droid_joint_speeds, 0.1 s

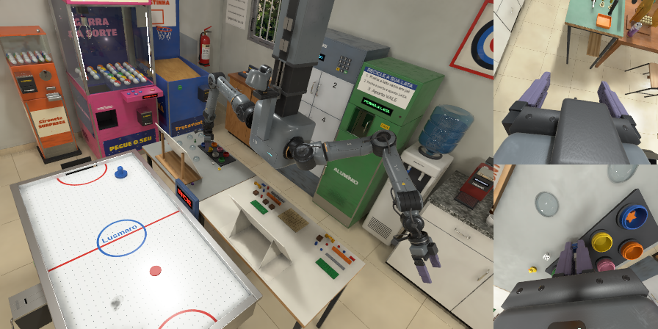R joints -6 106 -83 99 -1 7 -60, 57 -654 87, 0 0 -100, -48 -88 0, 10. L joints 54 145 -86 95 -44 -11 148, -50 892 453, -10 70 -71, 99 14 0, 94. Torso joints 545. Base. Camera 968 933 1322, -52 -61 -60, -82 56 13

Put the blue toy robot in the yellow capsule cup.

[-0.29, -0.08, -0.15, -0.35, 0.44, 0.25, -1.33, 0.92, 0.00, 0.00, 0.00, 0.00, 0.00, 0.00, 0.00, 0.00, 0.000, 0.000, 0.000, 0.00]
